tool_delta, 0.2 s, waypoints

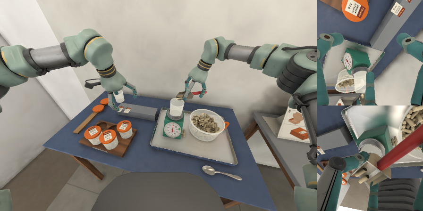R 167 333 507, -27 96 7, 42 18 -89, 89, tips 0 -11 147, 68 41 144, -54 42 145. L -171 301 404, 6 96 26, -71 -14 69, 97, tips 0 56 147, 49 -28 147, -49 -28 147. Base. Head 0 40. Camera 1369, 0 65 76, 100 0 0

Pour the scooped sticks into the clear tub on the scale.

R486496489494539492485t500522486i498490502m505479502 L501500499500500500501t500501500i501500500m500500500 B500500500 E500500
